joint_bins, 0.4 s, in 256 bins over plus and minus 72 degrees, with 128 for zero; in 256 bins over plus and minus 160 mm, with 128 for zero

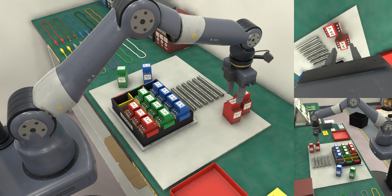R joints 11 60 48 0 73 -3, 661 -113 121, 0 0 -100, -14 -99 0, 43. Torso joints 511. Base. Camera 81 -622 756, 34 68 -65, 86 -50 -7

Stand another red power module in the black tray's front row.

128 132 129 128 123 127 101 128 128 128 128
